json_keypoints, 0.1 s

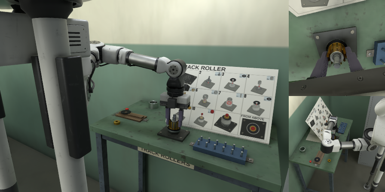R 603 -163 54, 1 -1 -100, 7 -100 1, 40. Base. Camera -85 -439 387, 82 50 -29, 52 -85 0
{"arm": {"points": [602.7, -162.0, 173.9, 601.2, -132.9, 53.7, 605.6, -192.6, 54.1]}, "base": [0.0, 0.0, 0.000]}

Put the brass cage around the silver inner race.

{"arm": {"points": [603.0, -161.9, 173.4, 600.9, -126.3, 53.2, 606.4, -198.9, 53.6]}}
